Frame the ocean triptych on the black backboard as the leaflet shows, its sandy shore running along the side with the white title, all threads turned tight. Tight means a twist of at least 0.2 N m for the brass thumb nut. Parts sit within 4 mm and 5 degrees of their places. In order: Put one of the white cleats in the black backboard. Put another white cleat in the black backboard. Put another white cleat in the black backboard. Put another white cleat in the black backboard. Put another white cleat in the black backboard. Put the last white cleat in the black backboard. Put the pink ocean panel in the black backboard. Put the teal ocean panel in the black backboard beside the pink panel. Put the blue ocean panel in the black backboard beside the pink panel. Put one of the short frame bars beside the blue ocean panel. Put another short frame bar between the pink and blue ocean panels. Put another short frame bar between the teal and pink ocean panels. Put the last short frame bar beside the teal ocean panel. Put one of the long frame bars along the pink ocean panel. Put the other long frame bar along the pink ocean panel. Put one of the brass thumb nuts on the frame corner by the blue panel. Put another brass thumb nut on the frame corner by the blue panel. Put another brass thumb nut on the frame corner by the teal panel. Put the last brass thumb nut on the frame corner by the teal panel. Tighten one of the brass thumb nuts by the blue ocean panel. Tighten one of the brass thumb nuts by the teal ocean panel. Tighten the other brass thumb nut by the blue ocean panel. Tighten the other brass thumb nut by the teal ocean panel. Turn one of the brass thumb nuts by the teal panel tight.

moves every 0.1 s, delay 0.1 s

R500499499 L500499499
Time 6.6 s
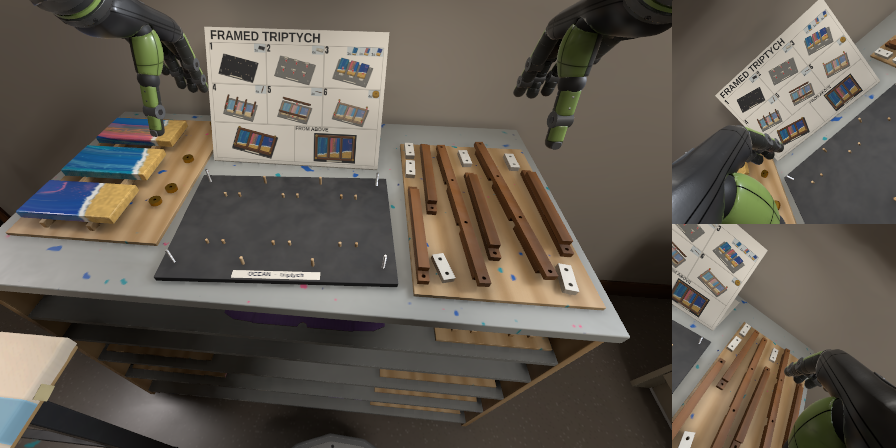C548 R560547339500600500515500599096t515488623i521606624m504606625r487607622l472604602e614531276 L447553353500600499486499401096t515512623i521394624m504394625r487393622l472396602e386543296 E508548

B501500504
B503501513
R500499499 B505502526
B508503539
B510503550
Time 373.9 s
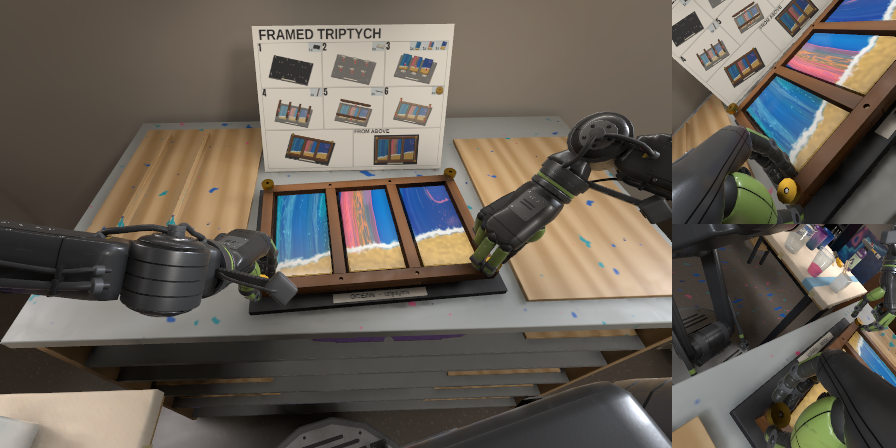C550 R567613325500600500411500454023t515528623i524566625m506566625r490541563l478539557e625554278 L469614315500600500481500402028t515475624i524431625m506432625r490460566l479461559e392538281 E484550

R500498498i500494500m500495500r500500501 L500499498t500495500i500505500m500505500
Rt500503499i500498499m500499499 Lt500495500i500505500m500500499
R501499499500504500500t501512498i499494498m500495498r500500499l501500499 L500499498t501490497i499505498m500505498r500500499
R501499499500511500500t502522493i498490496m499491495r500500497l501500497 Lt502480493i498510497m499510496r500500497l500499498
R500498499500516500500t503527490i498486495m499486494 Lt502479492i498510496m499512495l501500497
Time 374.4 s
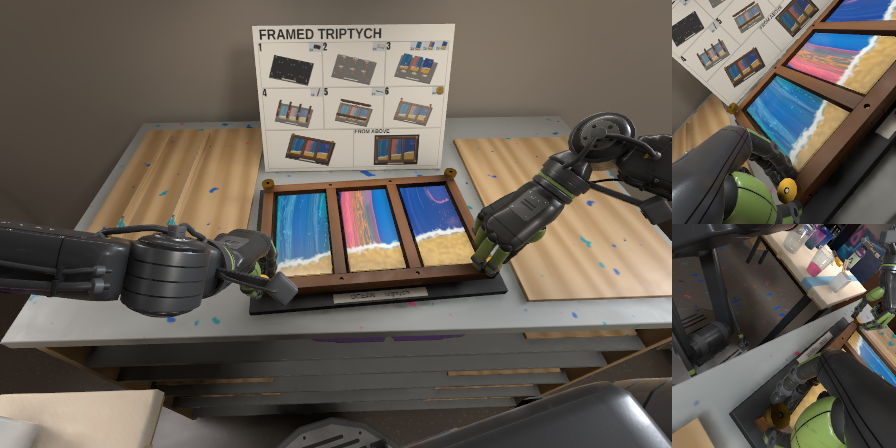C550 R567613324500600500410500456020t515529624i524563625m506564625r490540566l478540559e625554277 L469614315500600500481500402019t515470625i524436626m506435625r490460566l479461559e392538281 E484550

R500498499500518500500i498486495r500500497 Lt502486495i499507498m500509497r500500497l501499497
R499498500501518500500i498486495m500485494r500500497l501500498 Lr500500497l501499498
R499498500501518500500t505524491m500484493l501500498e503507482 Li499507498m500508497r500500497l501500498
R500498500500517500500t506522492i497488496m500485494r500500497l500500498 Lt502485495i499508497m500509496r500500497l500500498
R500498500500517500500t507521493i497490497r500500497l500500498 Lt502482494i498509497m500510496r500500497l500500498
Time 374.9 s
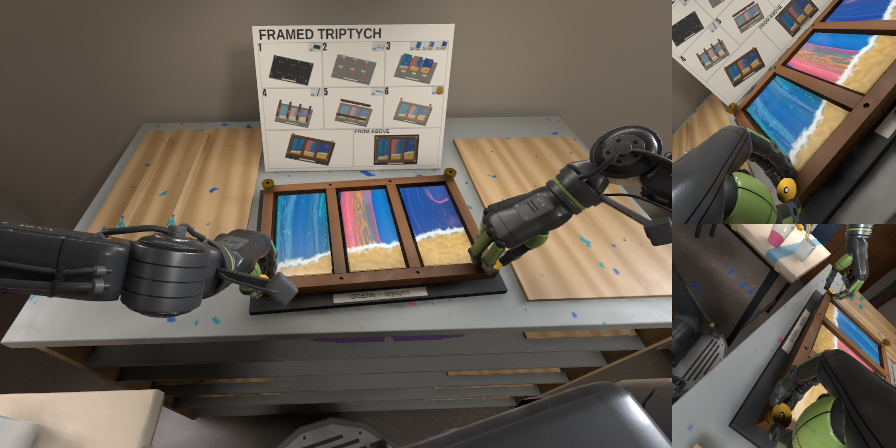C550 R567613324500600500401500486016t512532623i524560625m507565625r490540561l479540555e628557269 L469614315500600500481500402018t515469624i524437625m506436625r490460561l479460555e392538281 E484550

R500498500501515500500t508520493i498491497m498486494l500500498 Lt502480494i498510497m500511496l500500498
R500498500501511500500t510518494i498492497m498488495r500501498l500501498 Lt503477492i498511496m499512495r500499497l500499498
R500498501500507500500t511516495i498493497r500501498l500501498
R500498501500506500500t511515495 Lt503479492l500499499
R500498501501507499500t512514496i498494498r500501499l500501499 Lt503480492r500499499l500499499
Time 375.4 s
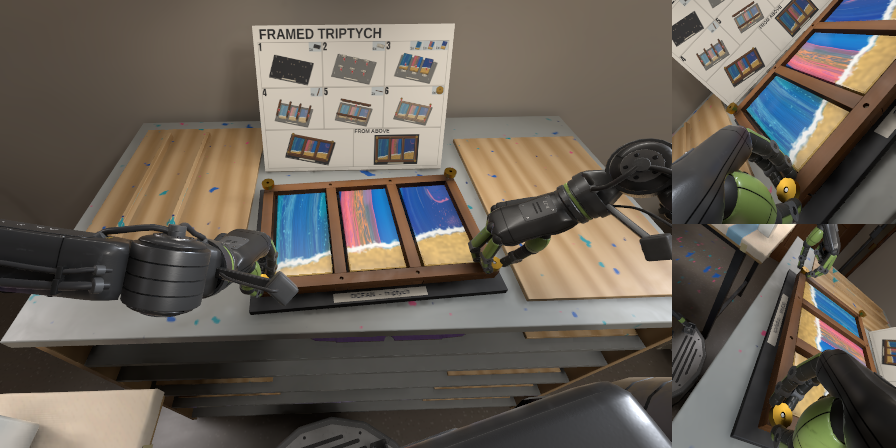C550 R567613324500600499400500509016t510532623i525560625m506565625r490541558l478540552e629558263 L469614315500600500481500402017t515468624i524437625m506436625r490459557l479459552e392538281 E484550

R500498501501507499500t512515496i498493498 Lt502487496i499507498m500508497
R500498501501506500500t512516495r499502499 Lr499499499
R499499499500499500500 L499499499r499499499
hold
hold
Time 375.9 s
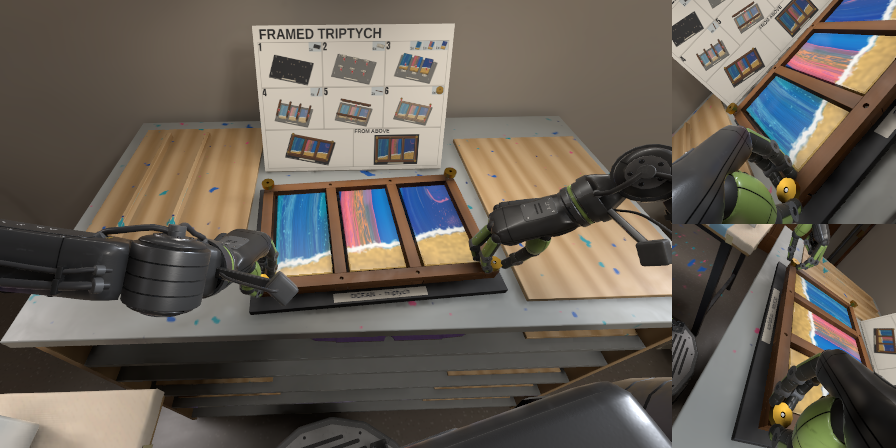C550 R567613324500600500401500516016t512531623i525559625m506565625r490542556l478541551e629558261 L469614315500600500481500402017t515468624i524437625m505436625r490458556l478458551e392538281 E484550

hold
Rt512517495i497492497m500488495
Rt510514496i498493498m500489496 Lt501488497i498506499m501507498r500499500
Rt504506499i499497499m500495499 Lt501495499i499502499m500503499
Rt500499500i500501500m500501500 Lt500501500i500499500m500499500r500501500
Rt500498500i500503500m500503500 Lt500503500i501497500m499497500r500501500
Rt501496500i500505500m500505500 Lt500505500i500496500m500496500
Rt502493500i500510500m500506500r500500503l500499501 Lt500507500i500494500m500494500r500500503l501502502
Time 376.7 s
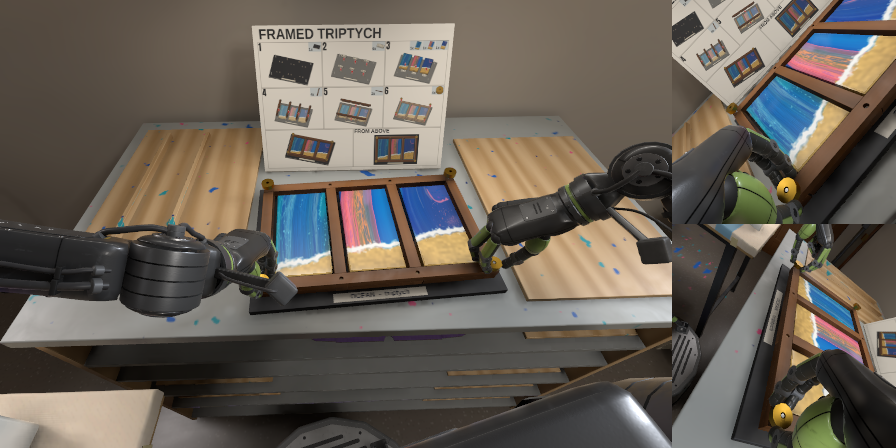C550 R567613324500600499401500514020t511529624i525561625m506566626r490543556l478542551e629558261 L469614315500600500481500402021t515470624i524435625m505434625r490458556l478458551e392538281 E484550

Rt503494501i500511500m500504500r500499504l501498505 Lt500505500i500496500m501496500r500501504l501503503
Rt502497500i499507500m500501499r500498507l500499504 Li500498500m501498500r500503504l500502505
Rt501500500i499501500l500499503 Lr500501506
Rm500499500r500501503l500500502 Ll500500503
Rt501500500r500500502
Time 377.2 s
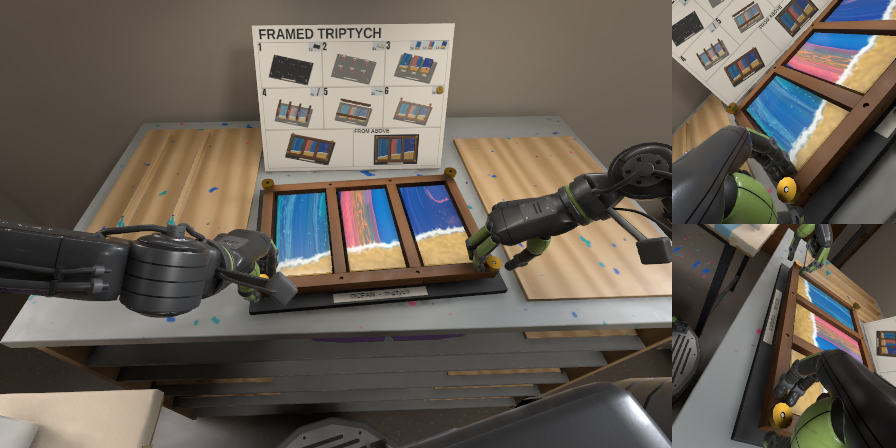C550 R567613324500600499401500515033t514523624i524572625m506571625r490541563l478540555e629558261 L469614315500600500481500402032t515476624i524430625m506429625r490461561l478461556e392538281 E484550

Rr500500502l501500502 Lr500500502l501500502
Lr500500502
Rm500501500l500500502 Lt500501500i500499500l501500502
R500494499r500499501l500500502 L500495499
R500488499 L500488500l500500501
R499481503500493500500 L499479506500496500500
